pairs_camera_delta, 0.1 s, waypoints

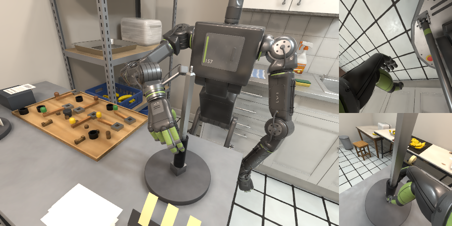R 26 84 514, 40 81 43, -3 49 -87, 51, tips 15 14 124, 24 79 125, 7 80 126, -10 40 66, -21 40 59. L 452 412 1063, 41 7 91, -7 -99 11, 50, tips 15 -14 125, 21 -79 126, 4 -80 125, -12 -80 122, -28 -82 109. Base. Camera 1327, 7 -86 -51

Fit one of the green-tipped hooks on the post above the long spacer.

R: position x=-17 y=-32 z=-18 grip=+1 thumb thumb_x=+0 thumb_y=+0 thumb_z=+0 index index_x=+0 index_y=+0 index_z=+0 middle middle_x=+0 middle_y=+0 middle_z=+0 little little_x=-1 little_y=+0 little_z=+0 | L: position x=+0 y=+0 z=+0 rotation rx=-0.3 ry=+0.0 rz=+0.0 grip=-1 thumb thumb_x=+0 thumb_y=+1 thumb_z=+0 index index_x=+0 index_y=+0 index_z=+0 middle middle_x=+0 middle_y=+1 middle_z=+0 ring ring_x=+0 ring_y=+0 ring_z=+0 little little_x=+0 little_y=+0 little_z=+0 | base forward=+0 left=+0 turn_left=+0.0
